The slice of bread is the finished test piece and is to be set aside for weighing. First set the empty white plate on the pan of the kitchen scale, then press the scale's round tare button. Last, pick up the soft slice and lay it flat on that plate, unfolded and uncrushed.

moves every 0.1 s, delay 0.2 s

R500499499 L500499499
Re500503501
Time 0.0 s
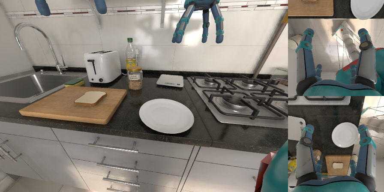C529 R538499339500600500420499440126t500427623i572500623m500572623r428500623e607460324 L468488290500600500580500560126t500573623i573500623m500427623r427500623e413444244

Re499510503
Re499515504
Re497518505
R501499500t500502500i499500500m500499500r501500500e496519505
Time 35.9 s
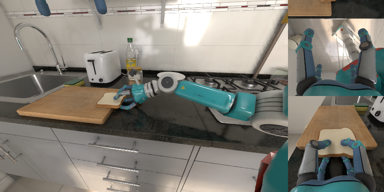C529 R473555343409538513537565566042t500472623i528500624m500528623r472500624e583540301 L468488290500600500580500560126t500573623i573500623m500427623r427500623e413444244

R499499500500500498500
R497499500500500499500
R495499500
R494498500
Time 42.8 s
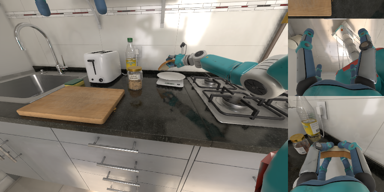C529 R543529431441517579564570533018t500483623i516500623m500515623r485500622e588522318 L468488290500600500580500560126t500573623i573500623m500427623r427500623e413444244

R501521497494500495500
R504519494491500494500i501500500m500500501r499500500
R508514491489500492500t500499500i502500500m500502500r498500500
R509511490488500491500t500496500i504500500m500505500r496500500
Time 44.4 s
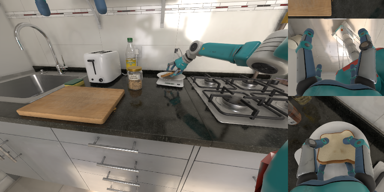C529 R548546424457571556586550502052t500467623i533500623m500533623r467500623e593508325 L468488290500600500580500560126t500573623i573500623m500427623r427500623e413444244

R502496497t500495500i506500500m500506500r494500500
R502495498i504500500m500504500r496500500
R502495498t500495500i506500500m500506500r494500500
R501496498i504500500m500504500r496500500
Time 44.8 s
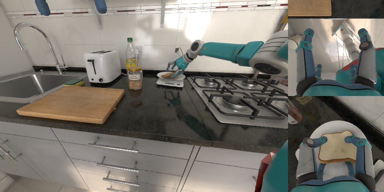C529 R549545423457571556586550503063t500462623i538500623m500538623r462500623e594508325 L468488290500600500580500560126t500573623i573500623m500427623r427500623e413444244

R501497497t500494500i506500500m500506500r494500500
R502496497t500497500i504500500m500504500r496500500
R503496497t500494500i506500500m500506500r494500500
R502496498t500497500i504500500m500504500r496500500
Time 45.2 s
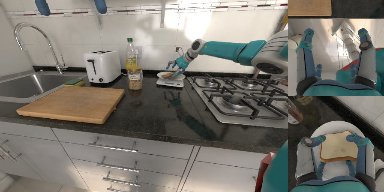C529 R549544422457571556586550503074t500456623i544500623m500544623r456500623e596508324 L468488290500600500580500560126t500573623i573500623m500427623r427500623e413444244

R502496498t500494500i506500500m500506500r494500500
R502496497i504500500m500504500r496500500
R502496497t500494500i506500500m500506500r494500500
R502496498i504500500m500504500r496500500
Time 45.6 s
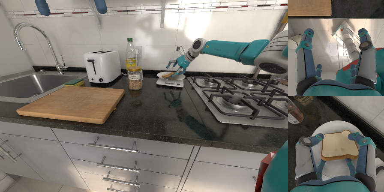C529 R550543422457571556586550503084t500451623i549500623m500549623r451500623e597507324 L468488290500600500580500560126t500573623i573500623m500427623r427500623e413444244

R502496498t500494500i506500500m500506500r493500500
R501497497r495500500
R501498498
Ri502500500
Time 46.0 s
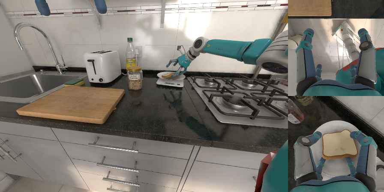C529 R550542421457571556586550503096t500445623i554500623m500554623r445500623e598507323 L468488290500600500580500560126t500573623i573500623m500427623r427500623e413444244

hold
hold
R505494493t500497500i503500500m500504500r497500500
R510488487i504500500r496500500
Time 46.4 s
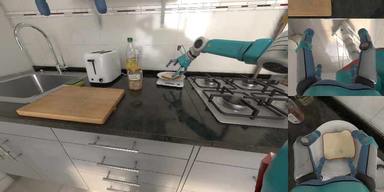C529 R550542421457571556586550503098t500444623i556500623m500556623r444500623e598507323 L468488290500600500580500560126t500573623i573500623m500427623r427500623e413444244

R515481482501500500500t500490500i510500500m500511500r490500500
R518477478i509500500r491500500
R521474474500501500500
R522473473e531486478
